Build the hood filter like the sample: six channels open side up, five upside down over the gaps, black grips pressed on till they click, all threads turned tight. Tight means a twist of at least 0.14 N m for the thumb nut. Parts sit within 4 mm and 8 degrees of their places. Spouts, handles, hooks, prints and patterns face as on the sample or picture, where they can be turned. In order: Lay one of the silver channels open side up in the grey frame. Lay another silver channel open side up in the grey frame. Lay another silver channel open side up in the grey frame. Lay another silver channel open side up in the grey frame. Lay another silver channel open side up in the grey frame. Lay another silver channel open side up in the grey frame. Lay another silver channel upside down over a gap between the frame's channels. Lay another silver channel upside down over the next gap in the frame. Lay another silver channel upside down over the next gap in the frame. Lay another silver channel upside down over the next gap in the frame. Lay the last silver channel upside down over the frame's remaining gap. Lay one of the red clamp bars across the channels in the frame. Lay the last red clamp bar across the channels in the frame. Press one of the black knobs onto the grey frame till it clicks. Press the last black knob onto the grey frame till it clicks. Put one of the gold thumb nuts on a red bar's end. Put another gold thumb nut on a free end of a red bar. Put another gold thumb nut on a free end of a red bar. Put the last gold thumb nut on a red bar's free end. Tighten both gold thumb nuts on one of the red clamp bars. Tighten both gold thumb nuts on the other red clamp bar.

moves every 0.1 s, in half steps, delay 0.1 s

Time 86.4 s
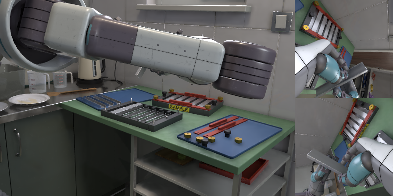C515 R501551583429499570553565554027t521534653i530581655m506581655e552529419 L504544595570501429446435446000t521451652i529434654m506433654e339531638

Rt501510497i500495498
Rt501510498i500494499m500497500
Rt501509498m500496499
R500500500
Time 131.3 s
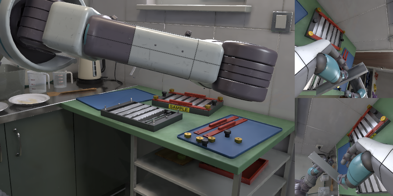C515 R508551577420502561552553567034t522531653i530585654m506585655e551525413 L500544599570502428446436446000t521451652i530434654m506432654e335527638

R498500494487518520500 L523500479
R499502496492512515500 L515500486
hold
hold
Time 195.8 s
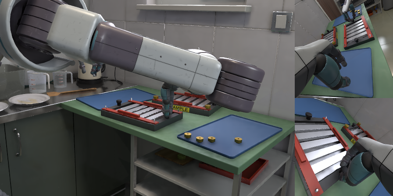C515 R521603570498600499508501600017t521538653i530575655m506575654e553540434 L422577658499600500406500534035t521470654i530415654m505414654e298519623

Rt500499500i500501500m500501499
Ri500501500m500501499
Rt500499500i500502500m500502500
R500492500t500495500i500505500m500505500
R500476500t500492500i500509500m500508500
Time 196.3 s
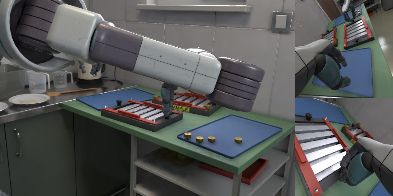C515 R521602570498600499508501600020t521537653i530577655m505577654e553540434 L422577658499600500406500534035t521470654i530415654m505414654e298519623

R506460490500498500500t500494500
R514452475500496500500
R528460453500490500500
R544480427500484500500e494462419
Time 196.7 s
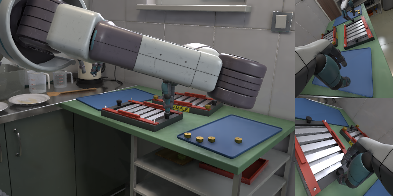C515 R522596568498600499507501600035t521530653i530586655m505585654e553537432 L422578658500600500406500534035t521470654i530415654m505414654e298519623

R556496410500482500500e487462400
R558500405502482499500t501500500e479464396
R557500405502480499500e474466401
R559500407500480500500
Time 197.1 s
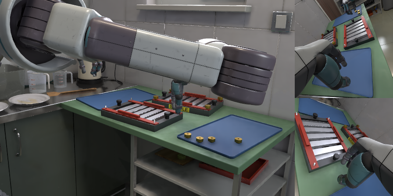C515 R532593552499600500495500600035t521530653i530586655m505585654e551530414 L422577658500600500406500534035t521470654i530415654m505414654e298519623

R559504407500480500500
R557508407500480500500
R551524415500482500500
R545540429500486500500
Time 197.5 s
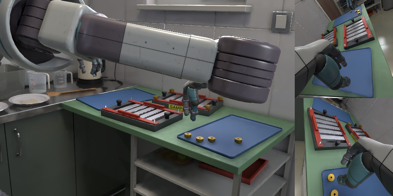C515 R543593533500600501481499598035t521530653i530586655m505585654e545524396 L422578658500600500406500534035t521470654i530415654m505414654e298519623

R530548452498490501500
R514544477
R503530497
hold
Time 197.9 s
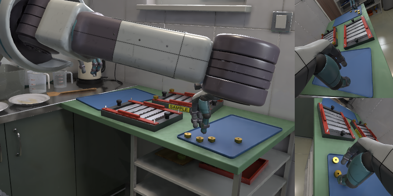C515 R550602523499600500474499596035t522530653i530586655m505585654e542524390 L422577658499600500406500534035t521470654i530415654m505414654e298519623

hold
hold
hold
R500516500
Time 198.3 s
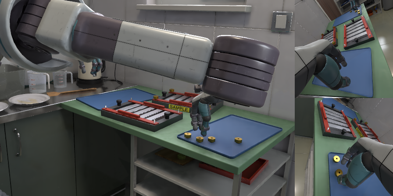C515 R550603523500600500474500596035t522530653i530586655m505585654e542524390 L422577658499600500406500534035t521470654i530415654m505414654e298519623

R498530501
R498538499
R499530498
R500522500e503498503
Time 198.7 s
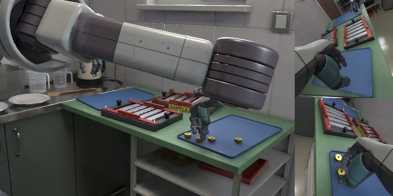C515 R550608523499600500474500596035t522530653i530586655m505585654e542526391 L422578658499600500406500534035t521470654i530415654m505414654e298519623

R500516500
R500508500
R500504500
hold
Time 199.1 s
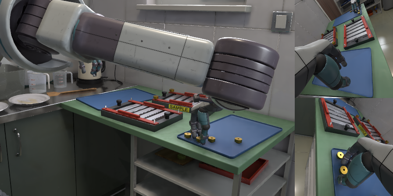C515 R550611523499600500474500596035t522530653i530586655m505585654e542526392 L422577658499600500406500534035t521470654i530415654m505414654e298519623

hold
Rt500504500i500494499m500497500
Rt500505500i500493499m500494500
Rt500505500m500496500
Rt500504500i500495500m500496500
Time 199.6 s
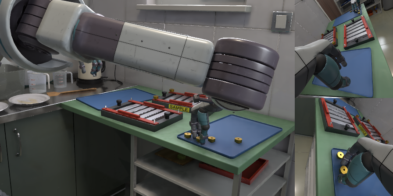C515 R550612523500600500474500596027t522534653i530581654m505581654e542526392 L422577658499600500406500534035t521470654i530415654m505414654e298519623

Rt500504500i500496500m500496500
Rt500504500m500496500
Rt500504499i500499499m501500500
Rt501511497i500494498m500499499
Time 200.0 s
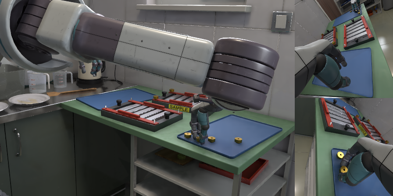C515 R550611523500600500474500596021t522536654i530578655m506577654e542526392 L422577658499600500406500534035t521470654i530415654m505414654e298519623

Rt502518494i499489496m500497498
Rt502518494i499487496m500495498
R500488500t502519494i499485495m500494498
R500470500t501517495
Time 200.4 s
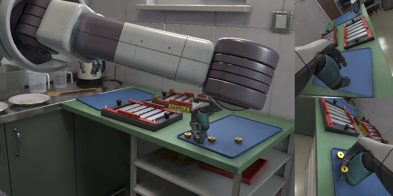C515 R550612523500600500474500596018t522540652i530578654m506578654e542526392 L422577658499600500406500534035t521470654i530415654m505414654e298519623

R491444507502498499500t501515496i500486496
R478424517502496499500t501513497i500488497m501496499
R457418533500490500500t501516495i500487496
R435430549498486501500t502519494i499486496m501496498
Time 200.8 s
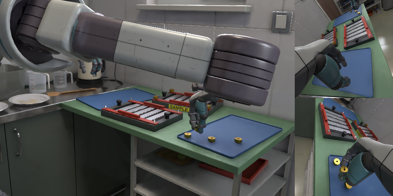C515 R547600525500600501472499596018t522539653i530577654m506577654e542524391 L422577658499600500406500534035t521470654i530415654m505414654e298519623

R418454562498484501500t502520493i499486495m500495498
R409480569500482500500t502519494e528514565
R408496571500480500500
R406500572501480502500
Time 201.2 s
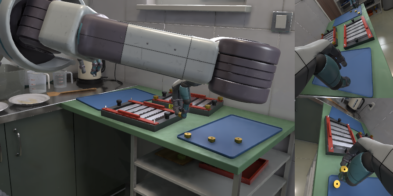C515 R531592537500600500461500592018t521539653i530577654m505577654e546525400 L422577658499600500406500534035t521470654i530415654m505414654e298519623

R403500571501480502500t502516495i500488496m501496498
R403500571500480500500t501512497i500490497m501497499e524526593
R404500573500480500500e522524600
R404500573500480500500e517524605
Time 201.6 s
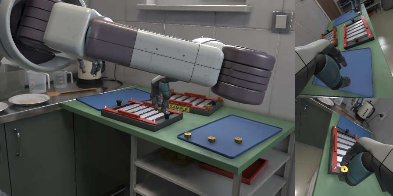C515 R511592551500600500448500586018t521539653i530577654m506577654e552531418 L422577658499600500406499534035t521470654i530415654m505414654e298519623

R403500571501480502500t501513496e511526607
R405500570501480502500e506524610
R406500572500482500500e503524613
R406498572502482499500e496522618
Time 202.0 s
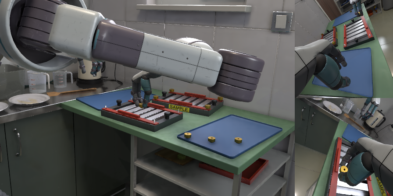C515 R492592565499600500437500578018t521539653i530577654m506577654e554536440 L422577658499600500406499534035t521470654i530415654m505414654e298519623

R403498571502480499500e491520617
R405498570501480502500t502515496i499488497e483516619
R405500570500480500500t502514496i499489497e477516619
R406500572500480500500t502515496e471514620
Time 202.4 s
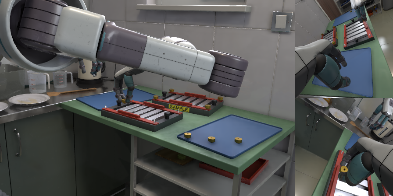C515 R473592580500600499427500568018t521539653i530577655m506577654e553540464 L422577658499600500406499534035t521470654i530415654m505414654e298519623

R409506569502482499500t502517495i500487495m500495498e467516613
R416514563502484501500t502515496i500488496m500496499e463518600
R436524547502488501500t502514496i500489496
R463530525500492500500t502516495i499488496
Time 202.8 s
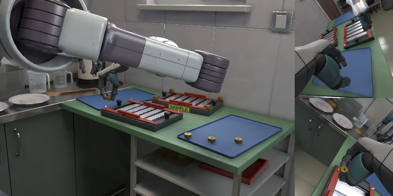C515 R455594593500600500419500559018t521539653i530577654m506577654e546543487 L422577658499600500406500534035t521470654i530415654m505414654e298519623

R490528507t502518495i499487496m500495498
Rt502519494i499486495
Rt502513497i500490497m500497499
R500500500502500501500t502512497
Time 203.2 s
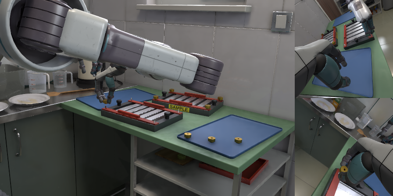C515 R452598595500600499418500557018t521539653i530577654m506577654e543546493 L422577658499600500406500534035t521470654i530415654m505414654e298519623

hold
hold
R500504500
R498512499
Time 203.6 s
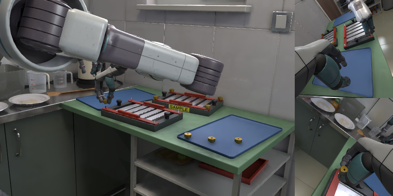C515 R452598595499600500418499557018t522538653i530577654m506577654e543546492 L422577658499600500406500534035t521470654i530415654m505414654e298519623

R498514499
R499512498
R500510500
R500514500
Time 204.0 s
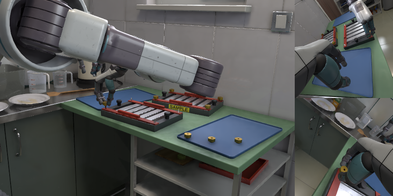C515 R452600595499600500418499557018t522538653i530577654m506577654e543548492 L422577658499600500406500534035t521470654i530415654m505414654e298519623

R500516500
R500514500
R500508500t501511497i499491497m500498499
hold
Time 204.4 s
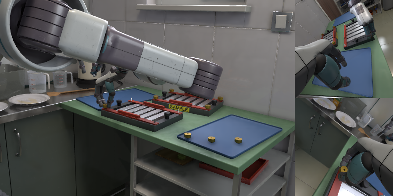C515 R452603595499600500418499557018t522538653i530577654m506576654e542549491 L422577658499600500406500534035t521470654i530415654m505414654e298519623

Rt501513497
Rt501512497
Rt501513496
R500502500501518502500e501514487
R500502500500546500500e499526475
R498504499500570500500
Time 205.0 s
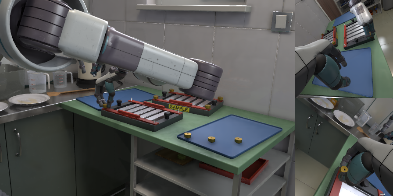C515 R452603595499600500422499563018t521538653i530577654m505577654e542550491 L422578658499600500406500534035t521470654i530415654m505414654e298519623

R498502499500580500500t503516495i500488496m501496498
R498504499502584499500t503518495i500486496m501495498
R498502501501588498500t503521494i500484495m501494498
R497502503501596498500
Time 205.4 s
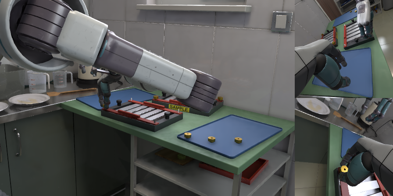C515 R452603595499600501467499594018t521539652i530577654m506577653e540558486 L422577658499600500406500534035t521470654i530415654m505414654e298519623

R497502503501600498500i499485495e443568541
R497502503501602498500t504521494
R497502503501602498500e424560571
R497502503499602498500t504519494i499487495m500495498
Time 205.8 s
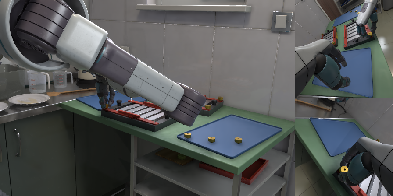C515 R451603595499600501534499594018t521539653i530576654m506577654e530571492 L422577658499600500406500534035t521470654i530415654m505414654e298519623

R499502502499584496500
R496502501499558496500t503517495i499488496e451514555
R499502502499538496500m500496499e497458555
R499500502499532498500t503518495i499487496e531400566
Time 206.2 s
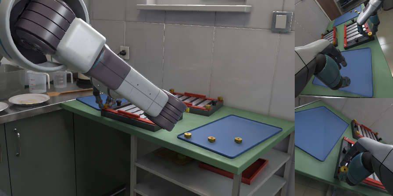C515 R451603596500600502576499565018t521539653i530577654m506577654e516580504 L422577658499600500406500534035t521470654i530415654m505414654e298519623

R502500501499532498500e539372572
R502500501498532499500e530374569
R502500501498528499500e514396558
R504500501498518501500e504434536
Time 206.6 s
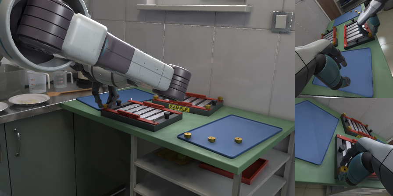C515 R451603596501600502588499548018t522539653i530577654m505577654e522559517 L422578658499600500406500534035t521470654i530415654m505414654e298519623

Rt503516495
R502500499498502501500
Rt502513497i500489497m501497499
Rt501510497i500491497m501498499
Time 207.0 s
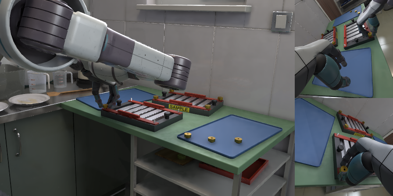C515 R451603596501600501590499543018t522539653i530577654m505576654e523551522 L422577658499600500406500534035t521470654i530415654m505414654e298519623

hold
R500502500t501505499i499496499m500499500
Rt500501500i499500500m499500500e504484505
Rt500499500i500501500
Ri500501500m500501500
Ri500501500m500501500
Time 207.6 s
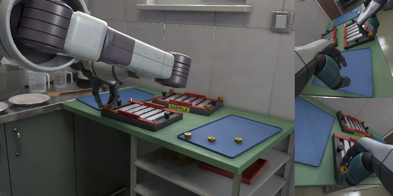C515 R451603596501600501590499543020t522537653i530578655m505577654e523549522 L422577658499600500406500534035t521470654i530415654m505414654e298519623

Rt500499500i500501500m500502500
R500488500t500495500i500505500m500506500e504478507
R500468500t500492500i500508500m500508500e508448514
R513450494t500494500m500506500e524416510
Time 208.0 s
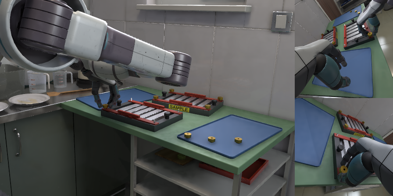C515 R451602596501600501590499543027t522534653i530582655m505581654e523548523 L422577658499600500406500534035t521470654i530415654m505414654e298519623

R532446481500496500500t500497500i500503500e540394493
R558458461500494500500i500499500e561386464
R581476446501492502500e571414428
R596494436499492502500i500499500e577454397
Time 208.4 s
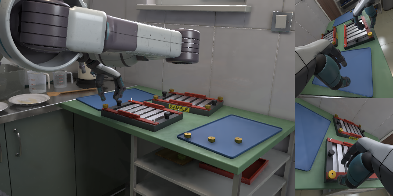C515 R459593591501600501589498545036t522530653i530586655m505586654e530528522 L422578658500600500406500534035t521470654i530415654m505414654e298519623

R600500435498492501500e574472386
R598500435498492501500e568476379
R596500436498492501500e561474375
R598500435500492500500e554478367
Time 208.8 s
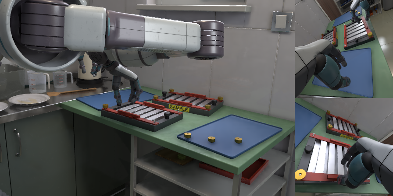C515 R479593578501600501586499550036t522530653i530585655m505586654e545520500 L422577658500600500406500534035t521470654i530415654m505414654e298519623

R598500435500492500500e547478362
R598500433500490500500e537480357
R596498436500490500500e529476357
R598500435500492500500e519482353
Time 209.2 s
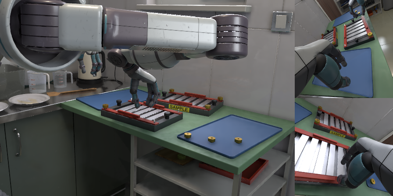C515 R498593565501600501583499556036t522530653i530585655m505586654e555516472 L422577658500600500406500534035t521470654i530415654m505414654e298519623

R596502436498492501500e511488354
R598498435500492500500e501484354
R598500433500492500500e493484357
R598500433501492502500e484486361
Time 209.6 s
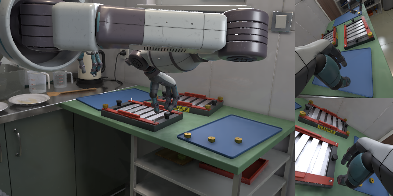C515 R518593552500600501579499561036t522530653i530585655m505586654e558513443 L422577658500600500406500534035t521470654i530415654m505414654e298519623

R596500436501492502500e477492367
R596498436500492500500e472494377
R596500436500490500500e467494389
R598502435500490500500e464496394
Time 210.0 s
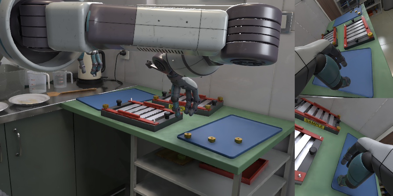C515 R538593539500600500575500566036t522530653i530585655m505586654e554510417 L422577658500600500406500534035t521470654i530415654m505414654e298519623

R596506436500492500500e463500406
R587520440500494500500e468502422
R575540450500494500500 L500500500
R551550467
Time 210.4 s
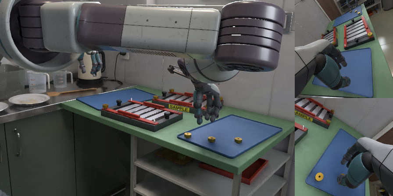C515 R556596527499600500571500570036t522530653i530585655m505586654e547510398 L422577658500600500406500534035t521470654i530415654m505414654e298519623

R525544485500498500500
R506528498
hold
hold
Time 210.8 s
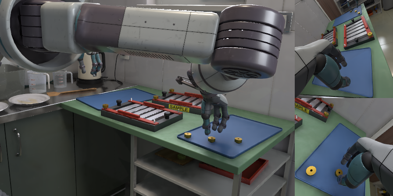C515 R561603524499600500570501571036t522530653i530585655m505586654e545512394 L422578658499600500406500534035t521470654i530415654m505414654e298519623

hold
hold
R500516500
R500530500
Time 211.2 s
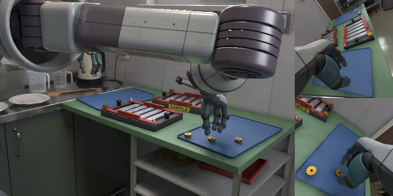C515 R561603524499600500570500571036t522530653i530585655m505586654e545512395 L422577658499600500406500534035t521470654i530415654m505414654e298519623

R500538500
R500532500
R500524500
R499516498501500498500
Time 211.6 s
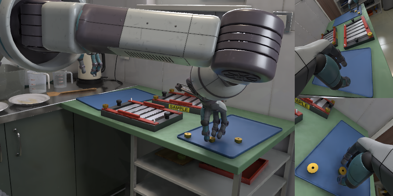C515 R561610524499600500570501571036t522530653i530585655m505586654e546514396 L422578658499600500406500534035t521470654i530415654m505414654e298519623

hold
hold
R500500500
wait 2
Rt500503500i500497500m500497500
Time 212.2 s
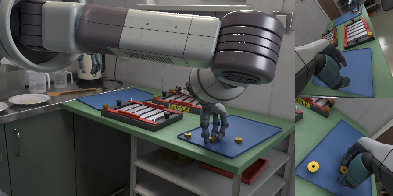C515 R561611524500600501570499571036t522530653i530585655m505586654e546515396 L422578658499600500406500534035t521470654i530415654m505414654e298519623

Rt500507500i500493500m500493500
Rt500510500i500495500m500494500
Rt500504500i500495500m500495500
Rt500503500i500495500m500496500
Rt500502499i500497499m500499500
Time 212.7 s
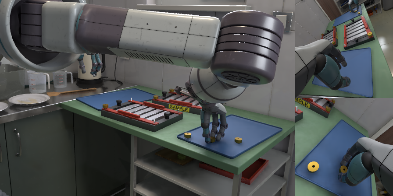C515 R561611524500600501570499571022t522537653i530580655m505579654e546515396 L422578658499600500406500534035t521470654i530415654m505414654e298519623

Rt501508498i500495498m501499499
Rt501510497i500495498m501499499
R500490500t501511497i500493498m500497499
R500470500t501511497i500492498
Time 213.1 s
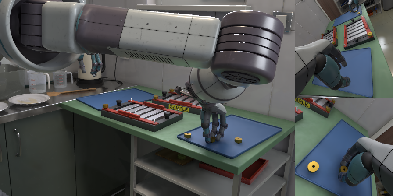C515 R561612524500600501570499571020t522538653i530579654m506578654e546515396 L422578658499600500406500534035t521470654i530415654m505414654e298519623

R496444507500496500500t501512497i499490498m500496499e497476490
R485422521501490502500t501514496i499489497
R469418544501480502500t502515496m501496499
R453430563500472500500t502518495i500487496m500495498
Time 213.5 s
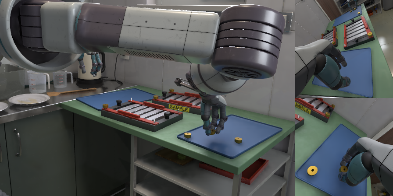C515 R560602526500600501568499573018t521539652i530578655m506577654e545511395 L422577658499600500406500534035t521470654i530415654m505414654e298519623

R441454579500464500500t503520494i500486496m500494498
R437478586500460500500t503521493i499485495m500494497e529484575
R435496589500460500500t503519494i499486495e531484583
R435498589500460500500
